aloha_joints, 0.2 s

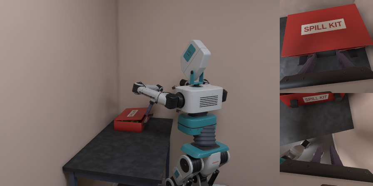R joints 97 22 -79 127 -88 98 75, 328 -40 172, 20 3 -98, 50 -86 8, 29. L joints 102 27 -102 98 -100 94 121, 520 174 124, 25 32 -91, 78 -62 0, 80. Torso joints 319. Base. Camera -1100 1051 669, 88 -43 -19, -44 -90 0
[1.785, 0.467, -1.788, 1.704, -1.752, 1.644, 2.113, 0.62, 1.700, 0.378, -1.379, 2.218, -1.537, 1.718, 1.307, 0.23, 0.319, 0.000, 0.000, 0.000]

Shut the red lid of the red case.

[1.756, 0.479, -1.795, 1.708, -1.768, 1.614, 2.118, 0.58, 1.701, 0.376, -1.380, 2.217, -1.537, 1.718, 1.309, 0.23, 0.319, 0.000, 0.000, 0.001]
